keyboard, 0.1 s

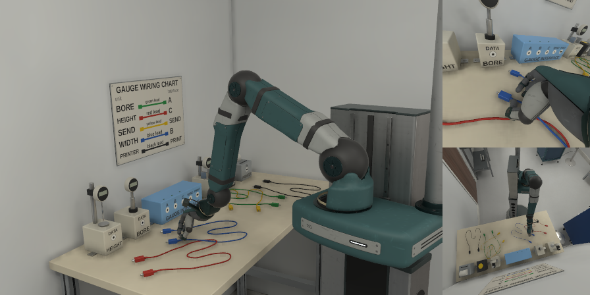R -162 607 1358, -48 87 -13, -25 0 97, 10, tips 17 29 106, 18 65 108, 6 44 74. Base. Camera 626, -1 22 98, 100 3 0

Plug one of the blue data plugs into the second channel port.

> a1 f7
